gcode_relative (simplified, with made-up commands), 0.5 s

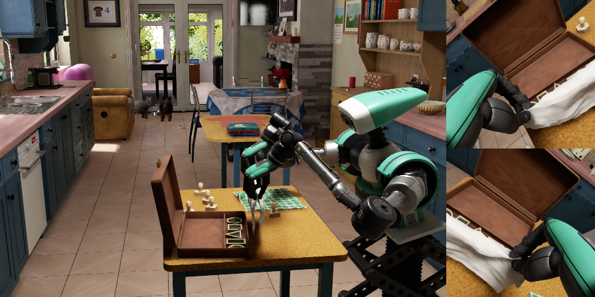R 558 -29 188, 0 11 -99, 100 -5 -1, 0, tips 15 39 124, 25 49 125, 5 52 125, -10 43 56, -22 42 51. L 581 159 187, -2 -10 -100, -98 19 0, 0, tips 16 -37 124, 24 -51 125, 6 -52 124, -10 -43 56, -22 -42 51. Base. Camera 881 1632 714, -13 -96 -24, -99 13 0

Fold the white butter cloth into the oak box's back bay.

T2 G91 G1 X0.4 Y0.0 Z0.2
